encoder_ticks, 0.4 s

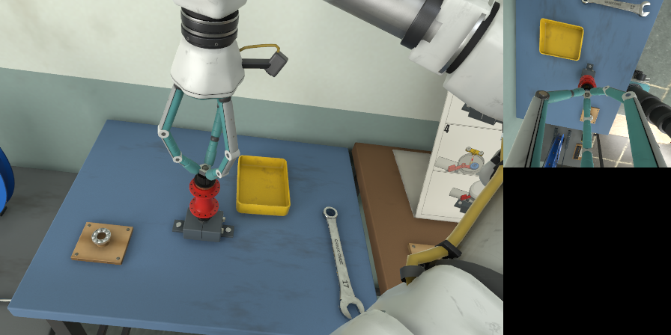R joints 106 50 -86 111 -80 98 80, 461 -153 163, 0 0 -100, -95 31 0, 13, tips 0 -12 199, 11 7 199, -11 6 199. Torso joints 266. Camera 86 -187 554, 70 -6 -71, 2 -99 11
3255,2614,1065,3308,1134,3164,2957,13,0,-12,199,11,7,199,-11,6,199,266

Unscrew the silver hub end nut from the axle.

3220,2611,1110,3310,1119,3189,2258,0,0,-3,196,-2,-3,194,2,0,194,267
